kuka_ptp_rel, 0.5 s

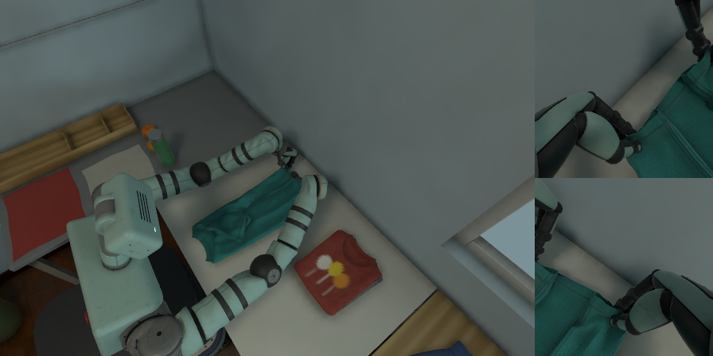R joints 99 18 -27 40 70 -87 56, 773 -17 55, -13 27 -95, 99 9 -11, 0, tips 12 30 105, 18 40 105, 3 41 105. L joints 90 20 -8 55 56 -111 59, 760 125 54, -14 -8 -99, -99 -3 14, 1, tips 14 -23 104, 17 -36 103, 3 -36 104. Torso joints 83. Base. Camera 347 -417 980, 28 49 -83, 84 -54 -3

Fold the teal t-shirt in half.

R: PTP_REL {A1 -2.34, A2 1.53, A3 0.06, A4 6.99, A5 0.12, A6 -2.78, A7 3.85}
R: GRIP(0.2)
L: PTP_REL {A1 -1.37, A2 0.02, A3 0.72, A4 3.99, A5 0.85, A6 -2.28, A7 1.31}
L: GRIP(0.0)
